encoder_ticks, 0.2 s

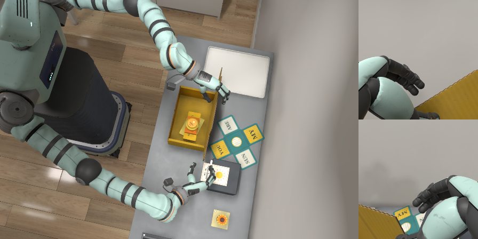R joints 71 38 2 39 109 -81 32, 731 -260 195, 2 89 -45, 100 -1 1, 44, tips 13 11 104, 18 68 105, 4 68 106. L joints 105 27 -59 60 63 -64 84, 729 -52 313, 40 -34 -85, -91 0 -42, 38, tips 13 -14 104, 17 -65 105, 4 -64 105. Torso joints 196. Base. Camera 684 -408 1280, -6 27 -96, 98 21 0
2857,2479,2069,2493,3284,1129,2415,44,13,11,104,18,68,105,4,68,106,3238,2357,1372,2735,2762,1317,3003,38,13,-14,104,17,-65,105,4,-64,105,196,0,0,2048

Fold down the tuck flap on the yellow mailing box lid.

2857,2479,2069,2493,3284,1129,2415,44,12,11,104,18,68,105,4,67,106,3216,2358,1367,2754,2737,1324,3020,30,13,-18,104,17,-60,105,4,-59,105,196,0,0,2048
